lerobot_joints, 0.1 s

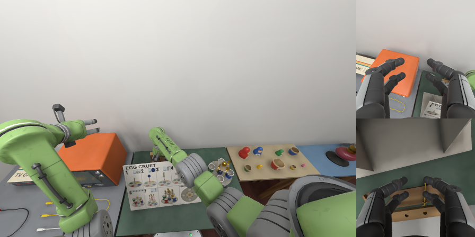R joints -26 25 43 14 39 -108 -14, 522 38 893, -16 0 -99, 26 96 -5, 32, tips 18 -24 147, 18 24 146, -18 23 146, -18 -24 146. L joints 21 -26 85 96 59 -134 134, 507 319 1302, 76 12 -64, 15 -99 0, 46, tips 18 31 146, 18 -32 146, -18 -31 147, -18 31 146. Torso joints 825. Base. Camera 115 -11 1676, 71 -11 -69, -16 -99 0
{"right_j1.pos": -26.2, "right_j2.pos": 24.5, "right_j3.pos": 42.8, "right_j4.pos": 13.6, "right_j5.pos": 38.6, "right_j6.pos": -108.3, "right_j7.pos": -14.1, "right_grip.pos": 26, "right_thumb_x.pos": 18.4, "right_thumb_y.pos": -24.0, "right_thumb_z.pos": 146.5, "right_index_x.pos": 18.4, "right_index_y.pos": 24.1, "right_index_z.pos": 146.5, "right_middle_x.pos": -18.4, "right_middle_y.pos": 23.2, "right_middle_z.pos": 146.2, "right_ring_x.pos": -18.4, "right_ring_y.pos": -23.7, "right_ring_z.pos": 146.4, "left_j1.pos": 21.3, "left_j2.pos": -25.7, "left_j3.pos": 84.8, "left_j4.pos": 96.1, "left_j5.pos": 59.4, "left_j6.pos": -133.7, "left_j7.pos": 133.9, "left_grip.pos": 37, "left_thumb_x.pos": 18.0, "left_thumb_y.pos": 30.8, "left_thumb_z.pos": 146.4, "left_index_x.pos": 18.4, "left_index_y.pos": -31.5, "left_index_z.pos": 146.3, "left_middle_x.pos": -18.4, "left_middle_y.pos": -30.6, "left_middle_z.pos": 146.8, "left_ring_x.pos": -18.4, "left_ring_y.pos": 30.9, "left_ring_z.pos": 146.4, "t1.pos": 824.7, "forward.pos": 0.0, "left.pos": 0.0, "turn_left.pos": 0.0}

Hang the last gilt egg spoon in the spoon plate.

{"right_j1.pos": -26.3, "right_j2.pos": 24.6, "right_j3.pos": 41.6, "right_j4.pos": 14.0, "right_j5.pos": 38.0, "right_j6.pos": -106.3, "right_j7.pos": -13.1, "right_grip.pos": 25, "right_thumb_x.pos": 18.4, "right_thumb_y.pos": -24.5, "right_thumb_z.pos": 146.8, "right_index_x.pos": 18.4, "right_index_y.pos": 24.0, "right_index_z.pos": 146.5, "right_middle_x.pos": -18.4, "right_middle_y.pos": 23.6, "right_middle_z.pos": 146.0, "right_ring_x.pos": -18.4, "right_ring_y.pos": -23.2, "right_ring_z.pos": 146.6, "left_j1.pos": 21.3, "left_j2.pos": -25.8, "left_j3.pos": 84.8, "left_j4.pos": 96.1, "left_j5.pos": 59.4, "left_j6.pos": -133.7, "left_j7.pos": 134.0, "left_grip.pos": 37, "left_thumb_x.pos": 18.0, "left_thumb_y.pos": 30.9, "left_thumb_z.pos": 146.5, "left_index_x.pos": 18.4, "left_index_y.pos": -31.6, "left_index_z.pos": 146.3, "left_middle_x.pos": -18.4, "left_middle_y.pos": -30.7, "left_middle_z.pos": 146.7, "left_ring_x.pos": -18.4, "left_ring_y.pos": 31.1, "left_ring_z.pos": 146.4, "t1.pos": 824.7, "forward.pos": 0.0, "left.pos": 0.0, "turn_left.pos": 0.0}
